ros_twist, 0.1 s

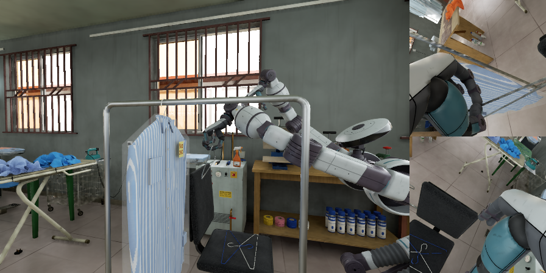R 745 -214 1382, -13 1 -99, 99 0 -13, 119, tips 21 -14 152, 30 130 154, 6 130 155. L 942 216 1136, -14 38 -92, -96 -30 2, 0, tips 25 -48 133, 31 -64 135, 9 -56 79. Camera 711 1269 1247, 25 -97 -4, -97 -25 1

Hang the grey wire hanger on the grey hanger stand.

right_twist: {linear: {x: 0.000, y: -0.001, z: 0.000}, angular: {x: 0.00, y: 0.00, z: 0.00}}
right_gripper: {position: 0.119}
right_thumb: {thumb_x: 0.000, thumb_y: 0.000, thumb_z: 0.000}
right_index: {index_x: 0.000, index_y: 0.000, index_z: 0.000}
right_middle: {middle_x: 0.000, middle_y: 0.000, middle_z: 0.000}
left_twist: {linear: {x: 0.009, y: 0.136, z: 0.153}, angular: {x: -0.03, y: 0.02, z: 0.00}}
left_gripper: {position: 0.000}
left_thumb: {thumb_x: 0.000, thumb_y: 0.000, thumb_z: 0.000}
left_index: {index_x: 0.000, index_y: 0.000, index_z: 0.000}
left_middle: {middle_x: 0.000, middle_y: 0.000, middle_z: 0.000}
